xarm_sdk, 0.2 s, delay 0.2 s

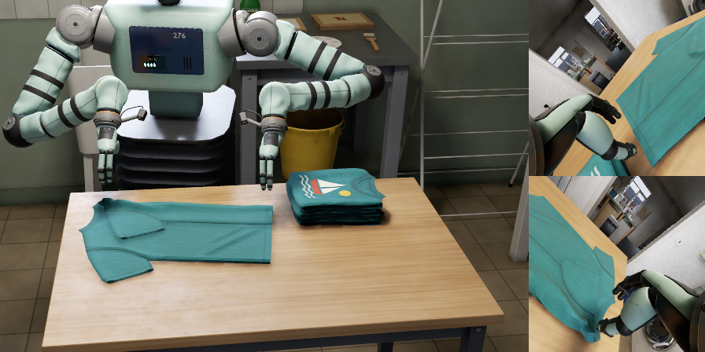R 391 -97 96, 12 0 -99, 99 1 12, 46, tips 12 10 105, 18 69 105, 3 68 105. L 389 274 95, 12 0 -99, -99 0 -12, 46, tips 13 -10 104, 18 -69 105, 3 -69 105. Base. Camera 2002 331 941, -89 -3 -46, -5 100 2
right.set_servo_cartesian([390.6, -97.2, 95.5, 172.9, -0.1, 90.4])
right.set_gripper_position(483)
right.move_thumb(12.4, 10.0, 104.5)
right.move_index(17.9, 68.5, 105.2)
right.move_middle(3.2, 68.4, 105.4)
left.set_servo_cartesian([389.5, 274.0, 95.2, -173.0, 0.2, -90.1])
left.set_gripper_position(485)
left.move_thumb(12.6, -10.1, 104.3)
left.move_index(17.6, -68.7, 105.2)
left.move_middle(3.1, -68.7, 105.0)
base.move(0.0, 0.0, 0.0)

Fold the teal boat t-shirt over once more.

right.set_servo_cartesian([421.0, -92.5, 121.5, 174.8, 0.2, 90.1])
right.set_gripper_position(486)
right.move_thumb(12.5, 10.3, 104.5)
right.move_middle(3.3, 67.9, 105.4)
left.set_servo_cartesian([419.8, 274.5, 121.5, -175.2, -0.1, -90.1])
left.set_gripper_position(488)
left.move_thumb(12.5, -10.4, 104.3)
left.move_index(17.6, -68.2, 105.2)
left.move_middle(3.1, -68.2, 104.9)
